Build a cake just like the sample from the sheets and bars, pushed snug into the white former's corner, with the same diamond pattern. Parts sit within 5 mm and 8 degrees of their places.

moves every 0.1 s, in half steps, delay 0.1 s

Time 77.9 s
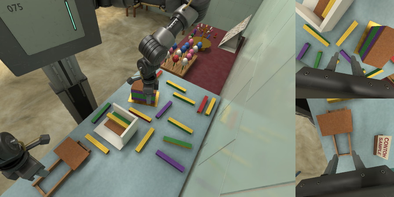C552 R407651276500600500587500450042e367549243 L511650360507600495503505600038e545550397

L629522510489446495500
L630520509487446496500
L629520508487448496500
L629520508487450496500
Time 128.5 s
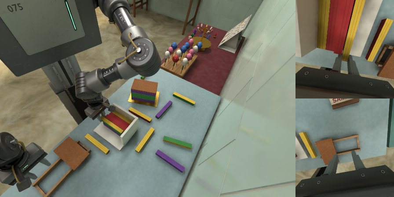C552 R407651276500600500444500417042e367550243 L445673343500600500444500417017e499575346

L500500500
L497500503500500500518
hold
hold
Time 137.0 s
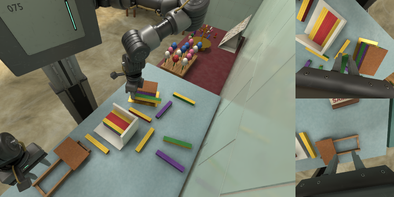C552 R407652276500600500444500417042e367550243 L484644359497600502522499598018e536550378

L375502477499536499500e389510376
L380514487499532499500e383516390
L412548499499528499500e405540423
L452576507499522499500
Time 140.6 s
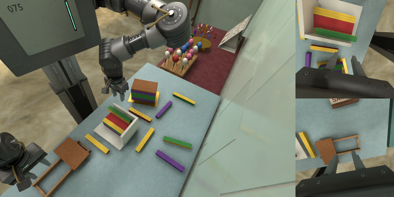C552 R407652276500600500444500417042e367551243 L468652363500600500414500551042e521554358

L536518509500402500500
L533522509500404500500e526510533
L530526509500404500500
L527530507500404500500
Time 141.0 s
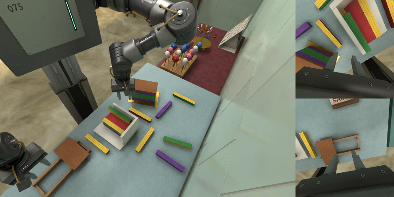C552 R407651276500600500444500417042e367550243 L476656365500600500402500481042e528556366

L526538505500404500500
L523548505500408500500
L516554504500420500500e512568539
L509552503500452500500
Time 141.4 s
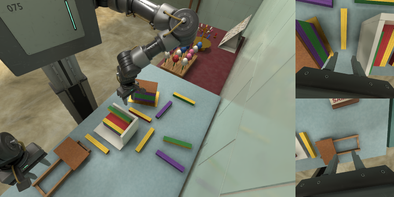C552 R407651276500600500444500417042e367550243 L480664366500600500430500428042e533563374

L504544501
L501526501499498499500
hold
hold
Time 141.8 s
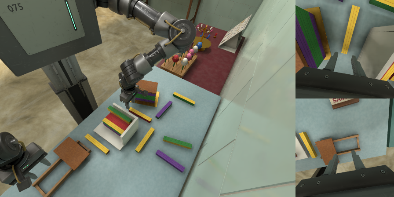C552 R407651276500600500444500417042e367550243 L482673366500600500448500415042e534573379

hold
L500524500
L500548500
L499554501
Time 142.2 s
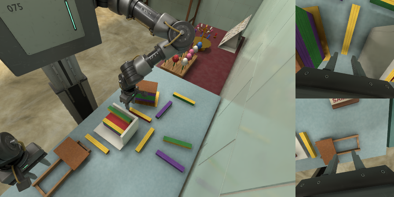C552 R407651276500600500444500417042e367550243 L481675366500600500447500415042e534575379

L501544501
L500530500
L499518501500500500473
hold
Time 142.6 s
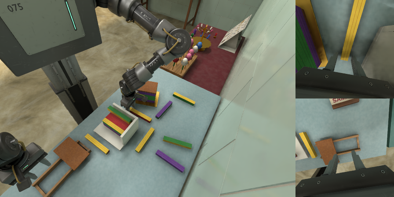C552 R407651276500600500444500417042e367550243 L482685366500600500447500415042e533583382

L500502500
hold
hold
hold
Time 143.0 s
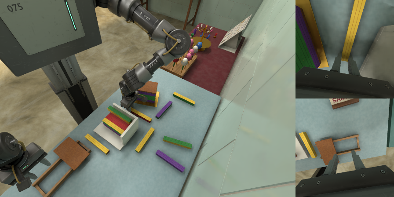C552 R407651276500600500444500417042e367550243 L482685366500600500447500415019e532583382

L500496500
L500482500
L499460499
L496428499e505442474
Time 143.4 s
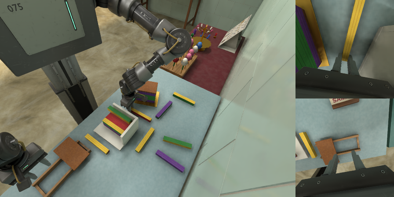C552 R407651276500600500444500417042e367550243 L481683366500600500447500415017e533582382

L491402497e502418463
L480388492501502499500
L463388487
L436406477500504500500
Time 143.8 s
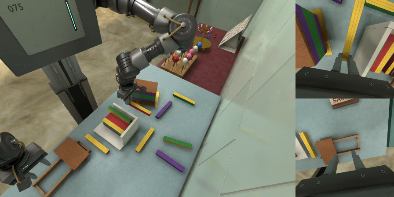C552 R407651276500600500444500417042e367550243 L478662365500600500447500415017e533567375

L412430468500504500500
L393466461e395470387
L386500460503504500500e384500399
L395526465
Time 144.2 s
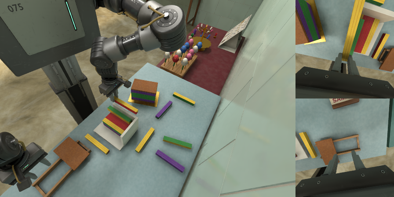C552 R407651276500600500444500417042e367550243 L462650359500600499445500416017e517555354

L416540472500502500500
L454544487
L489538500
L504522504
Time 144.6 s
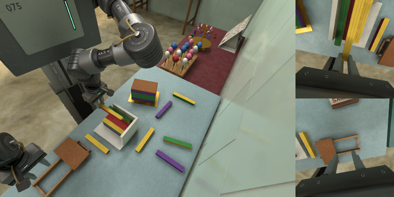C552 R407652276501600500444500417042e367550243 L444658354501600501444501417017e498563343

L504508501
hold
hold
L501512501
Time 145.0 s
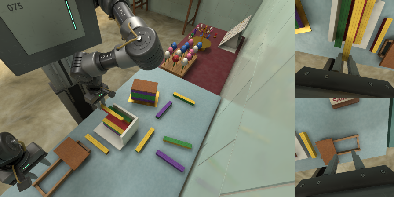C552 R407651276500600500444500417042e367550243 L445660354500600500444500417017e499566344

L507526504
L509532506
L507528504
L506520503
